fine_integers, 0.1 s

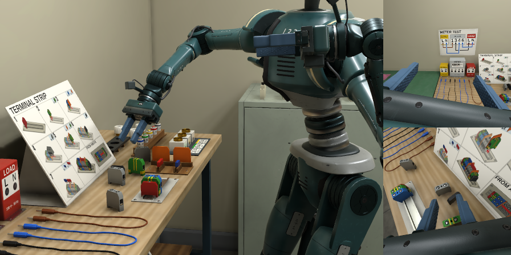R 497 -229 120, 57 42 -70, 60 -80 1, 36. L 371 465 458, 91 -41 -7, -41 -87 -26, 110. Base. Camera 841 1571 602, -28 -93 -24, -96 29 -2
49726,-22943,12021,-25604,-8594,-10701,3582,37088,46478,45821,20914,-7483,20662,11000,0,0,0

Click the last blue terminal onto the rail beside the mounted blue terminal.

50926,-28508,12113,-26461,-6856,-11171,3582,37098,46480,45811,20919,-7481,20660,11000,-13,-1,4
